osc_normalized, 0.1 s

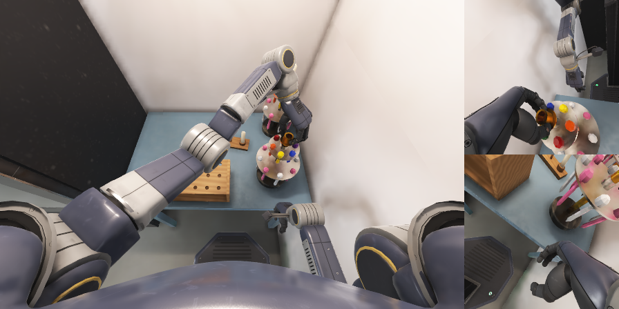R 213 -191 63, -42 1 -91, 91 0 -42, 41, tips 15 19 124, 24 75 126, 7 74 125, -10 40 66, -22 39 60. L 453 -194 318, 0 0 -100, 71 70 0, 25, tips 16 -28 124, 24 -67 125, 6 -67 125, -10 -43 56, -22 -42 51. Base. Head 0 59. Camera 101 -2 785, 52 0 -86, 0 -100 0

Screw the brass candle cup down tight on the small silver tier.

[0.000, 0.000, 0.000, 0.000, 0.000, 0.000, 0.15, 0.000, 0.000, 0.000, 0.000, 0.000, 0.000, 0.000, 0.000, 0.000, 0.000, 0.000, 0.000, 0.000, 0.000, 0.000, 0.000, 0.000, 0.000, -0.001, -0.002, 0.030, 0.79, 0.006, 0.044, 0.012, 0.006, -0.022, 0.008, 0.000, -0.029, 0.011, 0.000, 0.000, 0.000, 0.000, 0.000, 0.000, 0.000, 0.000, 0.000, 0.000, 0.000]
